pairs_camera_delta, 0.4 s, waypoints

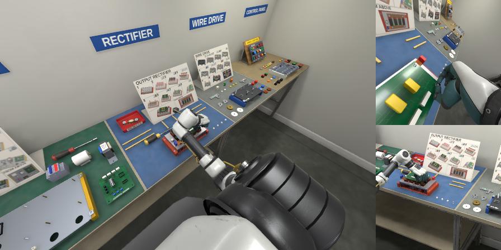R 68 16 816, 5 61 79, 64 -63 44, 0, tips 16 35 107, 19 54 108, 6 45 63, -10 42 56, -22 42 51. Base. Head -40 48. Camera 699, 0 -67 -74

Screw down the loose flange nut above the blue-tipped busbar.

position x=+0 y=+1 z=+0 rotation rx=-0.3 ry=+0.2 rz=-0.3 grip=+10 thumb thumb_x=+1 thumb_y=-6 thumb_z=+0 index index_x=-1 index_y=+10 index_z=+0 middle middle_x=+0 middle_y=-1 middle_z=+5 ring ring_x=+0 ring_y=-1 ring_z=+4 little little_x=+0 little_y=-2 little_z=+4 | base forward=+0 left=+0 turn_left=+0.0
